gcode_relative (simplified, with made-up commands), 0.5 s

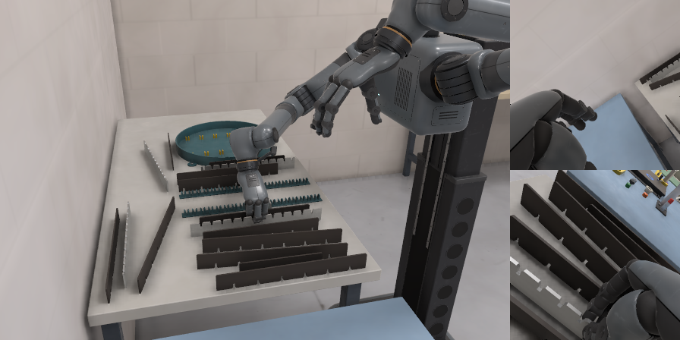R 546 53 46, -1 -14 -99, -3 99 -14, 0, tips 16 40 123, 24 55 125, 6 55 124, -13 41 58. L 469 416 454, 0 1 -100, -100 -9 -1, 96, tips 17 13 122, 29 -106 123, 6 -107 125, -18 -107 121. Base. Camera 813 1111 725, -21 -87 -44, -97 24 0

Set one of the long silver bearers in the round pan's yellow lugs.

T1 G91 G1 X0.3 Y-2.3 Z42.6 A8.4 B0.4 C1.0 S0.0
